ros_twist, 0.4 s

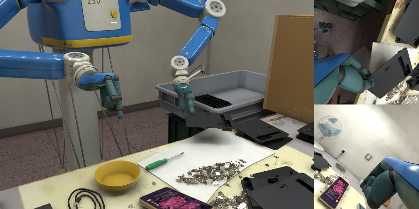R 540 -253 924, 66 -10 -75, 74 -12 67, 0, tips 21 44 80, 17 46 124, 6 43 74. L 484 91 817, 74 -66 -9, 1 -12 99, 0, tips 16 -40 124, 22 -51 125, 2 -50 125. Base. Camera 1022 -606 1155, -67 66 -33, 70 71 0

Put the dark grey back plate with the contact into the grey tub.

right_twist: {linear: {x: 0.000, y: 0.000, z: 0.000}, angular: {x: 0.00, y: 0.00, z: 0.00}}
right_gripper: {position: 0.000}
right_thumb: {thumb_x: 0.000, thumb_y: 0.000, thumb_z: 0.000}
right_index: {index_x: 0.000, index_y: 0.000, index_z: 0.000}
right_middle: {middle_x: 0.000, middle_y: 0.000, middle_z: 0.000}
left_twist: {linear: {x: -0.002, y: 0.000, z: 0.025}, angular: {x: 0.00, y: 0.00, z: 0.00}}
left_gripper: {position: 0.000}
left_thumb: {thumb_x: 0.000, thumb_y: 0.000, thumb_z: 0.000}
left_index: {index_x: 0.000, index_y: 0.000, index_z: 0.000}
left_middle: {middle_x: 0.000, middle_y: 0.002, middle_z: -0.001}
cmd_vel: {linear: {x: 0.000, y: 0.000}, angular: {z: 0.000}}
